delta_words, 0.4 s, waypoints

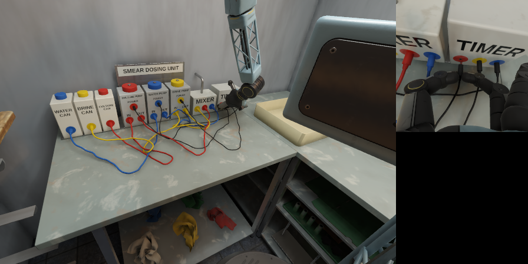R 198 482 981, -24 72 65, 89 -11 45, 4, tips 0 -19 159, 30 124 157, 0 9 161, -30 126 156. Camera 1332, 4 56 83, 100 -7 0

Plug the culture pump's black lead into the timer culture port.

R left 4 away 7 ccw 1 close 4t500515491i500502499m500479485
